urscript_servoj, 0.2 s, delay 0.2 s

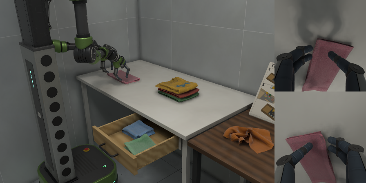R joints -40 -11 95 -47 -56 -106, 426 -41 831, 21 1 -98, -95 25 -20, 36, tips 0 -27 146, 12 26 147, -12 26 147. L joints -11 -18 101 -22 -34 -147, 446 175 832, 21 -4 -98, 97 14 20, 36, tips 0 27 146, 12 -26 147, -12 -26 147. Torso joints 744. Base. Camera -599 -1566 1479, 55 74 -38, 79 -61 -5
servoj([-0.7011, -0.1891, 1.6493, -0.8271, -0.9843, -1.8554]) # right
rq_move(183) # right
set_thumb([0.000, -0.027, 0.146]) # right
set_index([0.012, 0.026, 0.147]) # right
set_middle([-0.012, 0.026, 0.147]) # right
servoj([-0.1904, -0.3149, 1.7557, -0.3841, -0.5901, -2.5688]) # left
rq_move(182) # left
set_thumb([0.000, 0.027, 0.146]) # left
set_index([0.012, -0.026, 0.147]) # left
set_middle([-0.012, -0.026, 0.147]) # left
set_torso([0.744])
set_base([0.000, 0.000, 0.0000])

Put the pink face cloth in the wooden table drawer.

servoj([-0.6887, -0.1952, 1.7265, -0.7711, -1.0616, -1.9004]) # right
rq_move(181) # right
set_index([0.012, 0.027, 0.147]) # right
servoj([-0.2102, -0.3286, 1.8272, -0.4191, -0.6799, -2.5041]) # left
set_base([0.000, 0.000, 0.0001])
